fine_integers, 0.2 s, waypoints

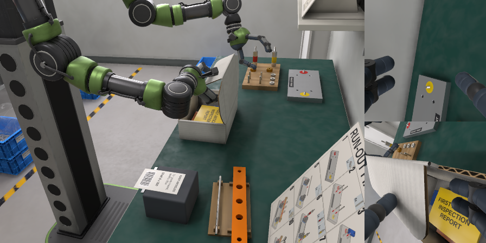R 537 17 992, 35 82 -46, 41 -58 -71, 56, tips 0 -39 145, 12 34 146, -12 36 147. L 649 300 984, 76 -41 -50, -58 -8 -81, 65, tips 0 42 145, 12 -41 147, -12 -40 147. Base. Camera 751 -895 1417, -29 81 -51, 95 30 -7
53735,1653,99204,-21006,-2566,-6397,5634,0,-3861,14524,1152,3381,14631,-1151,3584,14678,64903,30000,98443,-16063,18480,-13269,6512,0,4154,14541,1151,-4087,14662,-1152,-4048,14669,0,0,0

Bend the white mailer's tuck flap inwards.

53908,1636,98616,-21110,-2678,-6439,5294,0,-3161,14524,1151,4081,14731,-1151,3585,14675,64929,29988,98439,-16064,18484,-13266,6520,0,4200,14514,1152,-4066,14619,-1151,-4083,14672,4,-10,-3
